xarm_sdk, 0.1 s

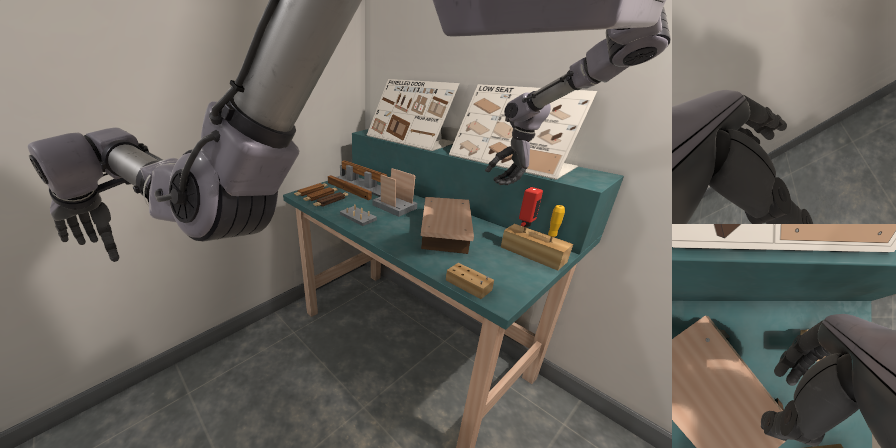R 269 -647 255, 53 48 -69, -44 -54 -72, 38, tips 15 21 125, 23 73 126, 5 73 126, -13 73 122, -34 74 109. L 592 425 334, 0 0 -100, -100 0 0, 96, tips 15 12 123, 26 -105 124, 5 -106 125, -16 -106 122, -40 -102 103. Base. Camera -154 489 669, 65 -60 -47, -70 -72 -4
right.set_servo_cartesian([269.1, -647.3, 255.5, -134.2, -4.5, -43.6])
right.set_gripper_position(332)
right.move_thumb(14.9, 20.5, 124.6)
right.move_index(22.8, 73.3, 125.7)
right.move_middle(5.0, 72.8, 125.6)
right.move_ring(-13.1, 73.3, 122.2)
right.move_little(-33.7, 73.7, 109.4)
left.set_servo_cartesian([592.1, 424.6, 334.3, 180.0, -0.1, -90.0])
left.set_gripper_position(850)
left.move_thumb(15.0, 12.0, 123.1)
left.move_index(25.9, -105.4, 124.4)
left.move_middle(5.0, -106.2, 125.3)
left.move_ring(-16.1, -106.3, 121.7)
left.move_little(-39.7, -102.0, 103.2)
base.move(0.0, 0.0, 0.0)

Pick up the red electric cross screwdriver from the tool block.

right.set_servo_cartesian([246.8, -649.5, 261.0, -141.8, -6.1, -37.2])
right.set_gripper_position(330)
right.move_thumb(15.2, 20.3, 124.6)
right.move_index(23.0, 73.4, 125.7)
right.move_middle(5.0, 73.1, 125.9)
right.move_ring(-13.5, 73.6, 122.2)
right.move_little(-33.3, 73.7, 109.4)
left.set_servo_cartesian([592.2, 424.8, 334.6, 180.0, 0.0, -90.0])
base.move(0.2, -0.1, 0.0)
